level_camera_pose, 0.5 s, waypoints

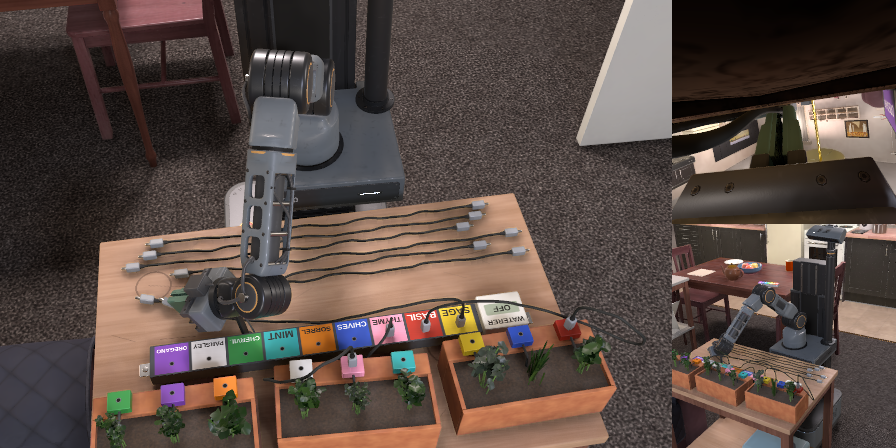R -265 1100 685, -80 54 27, -32 0 -95, 4. Base. Camera 1886, 0 79 61, 100 0 0
R434775421420554527468500405004 B500500500

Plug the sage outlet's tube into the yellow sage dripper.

R433774420421557522473501404000
